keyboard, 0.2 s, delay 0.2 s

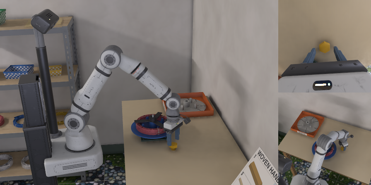R 142 948 1552, 0 100 0, -62 0 -79, 62. Base. Camera 1002, -2 40 92, 100 4 0

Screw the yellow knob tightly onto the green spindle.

> f10 x9
